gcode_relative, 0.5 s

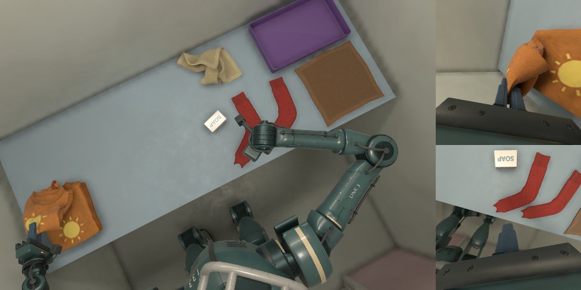R 358 -258 1022, 1 0 -100, 50 -86 1, 0. L 445 507 987, 84 1 -54, -54 0 -84, 6. Base. Camera 293 -84 2061, 12 -6 -99, -45 -89 0

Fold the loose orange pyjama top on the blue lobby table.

T1 G91 G1 X0.0 Y0.0 Z0.0 A0.0 B0.0 C0.0 S2.1
T2 G91 G1 X28.3 Y-6.3 Z24.5 A0.0 B10.3 C0.0 S5.1
